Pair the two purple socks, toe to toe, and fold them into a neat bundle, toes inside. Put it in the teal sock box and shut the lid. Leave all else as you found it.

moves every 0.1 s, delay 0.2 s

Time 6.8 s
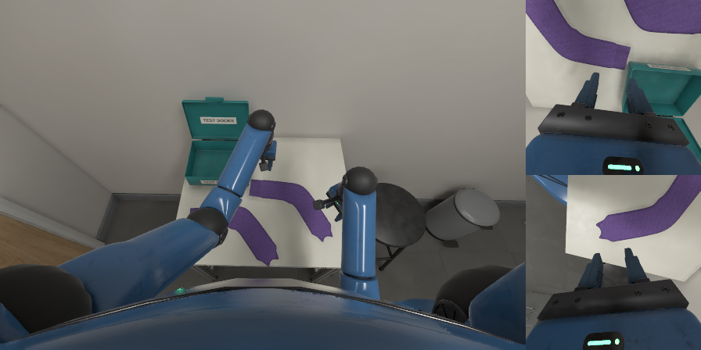C560 R559686320500600505453495588041e554652241 L499686364500600501401500511050e467636291 E500560

R501509500e500509499 L500509500e500508501
R500516500e500517500 L500516500e500517501
R499521500e500521499 L500521500e500521501
R500524500e500520498 L500524500e500520500
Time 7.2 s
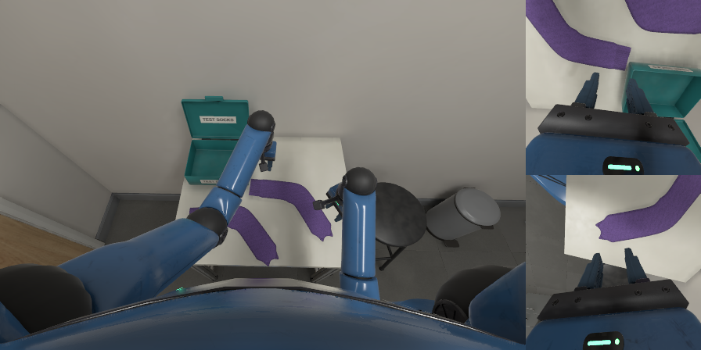C560 R559687320500600505453495588041e553651241 L499687364500600500401499511050e467635291 E500560

R500522499e500520498 L500523500e500520500
R500520500e500520499 L500521500e500520500
R500520500e500520500 L500519500e500520501
R500520500e500520500 L500519499e500520501
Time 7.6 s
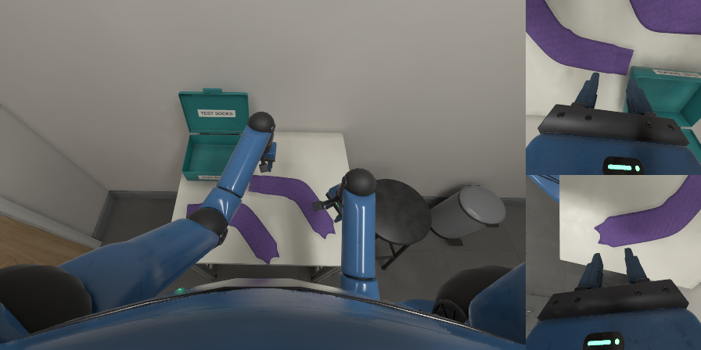C560 R559688320500600505453496588041e554651240 L499688364500600501401500511050e467635290 E500560

R500519500e500520500 L500518500e500520501
R500519500e500520500 L500519500e500520501
R500518500e500520500 L500519500e500520501
R500519500e500520500 L500520500e500520500
